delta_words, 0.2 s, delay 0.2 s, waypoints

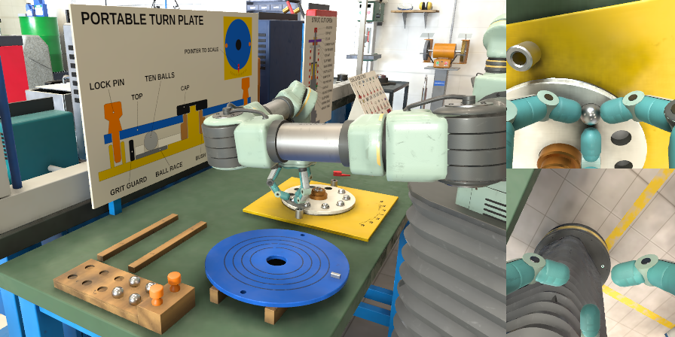R 593 255 1085, 0 100 0, 90 0 -44, 40, tips 0 -28 133, 24 14 133, -24 13 133. L 100 400 979, 0 100 0, -99 0 16, 20, tips 0 18 132, 16 -9 132, -16 -9 132. Base. Camera 424, 0 31 95, 100 -1 0

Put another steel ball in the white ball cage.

R right 0 tipaway 0 close 1t500499499i500500500m500500500 L left 1 near 2 ccw 1 open 4t500502500i501499500m500500500 B500500500
